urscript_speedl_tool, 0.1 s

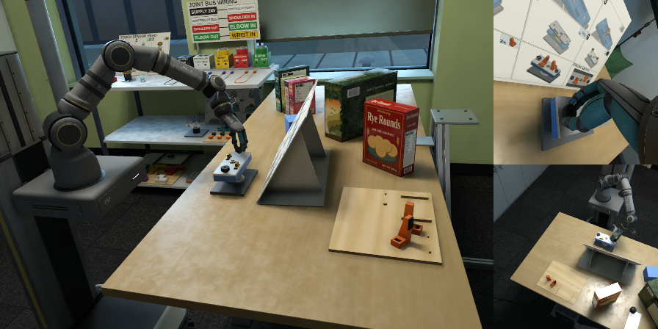R -70 487 1214, 0 100 0, 53 0 -85, 24, tips 12 20 104, 19 56 105, 5 56 106. Base. Camera 586, -4 41 91, 100 9 0

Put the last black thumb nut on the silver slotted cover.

speedl(in_tool([0.000, 0.003, -0.007, 0.03, -0.01, -2.00]), a=5)
rq_move(154)
set_thumb([0.001, -0.014, 0.000])
set_index([0.000, 0.016, 0.000])
set_middle([0.000, 0.023, 0.000])
set_base([0.000, 0.000, 0.00])
